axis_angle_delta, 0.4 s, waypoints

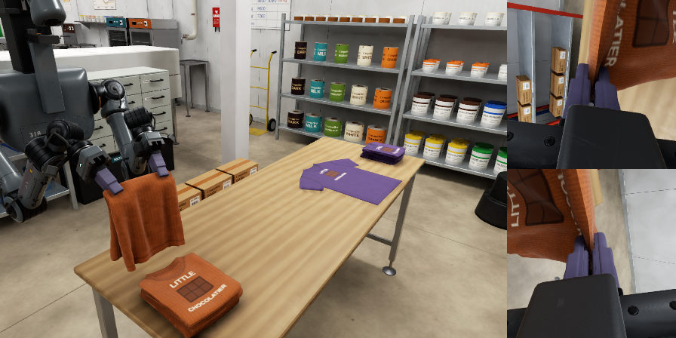R 636 -74 311, 78 17 -60, 61 0 79, 7. L 637 69 311, 78 -18 -61, -62 0 -79, 8. Base. Camera 1424 -445 730, -59 70 -40, 75 66 2

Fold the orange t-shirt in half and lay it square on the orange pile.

right position: 0.0 0.0 0.0; rotation: 0.26 -0.95 -0.19 0.1; gripper: 0.5
left position: 0.0 0.0 0.1; gripper: 0.8
base: 0.0 0.0 0.0
